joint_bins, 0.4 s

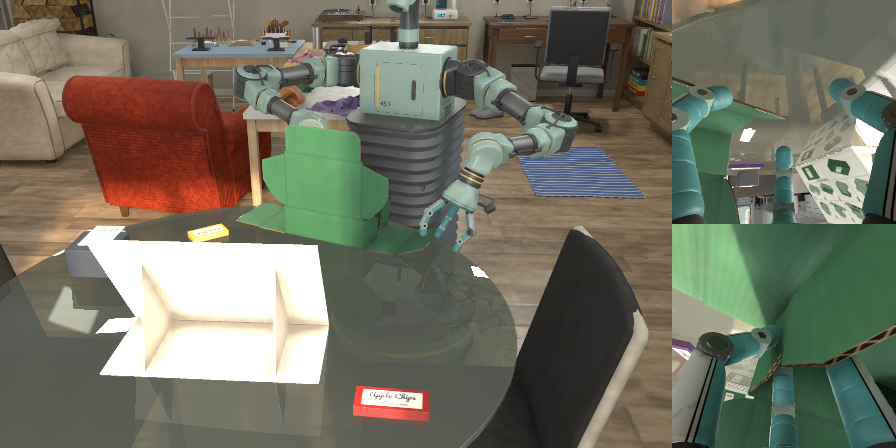R joints 93 30 -111 109 83 -82 24, 555 -126 44, 43 -2 -90, 4 100 0, 0, tips 0 -10 145, 3 2 145, -6 3 145. L joints 67 57 -69 93 102 -76 -55, 584 304 58, 36 -31 -88, 36 92 -17, 87, tips 0 51 146, 41 -34 147, -43 -25 147. Torso joints 266. Base. Camera 2006 712 762, -82 -40 -41, -44 90 -2

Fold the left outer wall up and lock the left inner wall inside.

128 128 128 129 128 128 129 58 128 128 128 128 128 128 128 128 128 123 128 128 125 126 133 123 163 128 128 128 128 130 128 128 128 128 128 128 128 128
